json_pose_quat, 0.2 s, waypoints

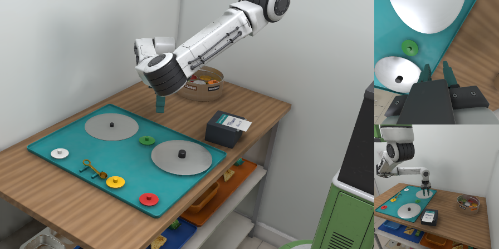R 646 40 104, 0 0 -100, 63 -78 0, 32. Base. Camera -203 1237 893, 45 -74 -50, -82 -56 10
{"arm": {"position": [0.646, 0.040, 0.104], "rotation": [0.002, 0.943, 0.333, 0.001], "gripper": 0.032}, "base": [0.000, 0.000, 0.000]}

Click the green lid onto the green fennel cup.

{"arm": {"position": [0.636, 0.092, 0.094], "rotation": [0.000, 0.943, 0.333, 0.000]}}
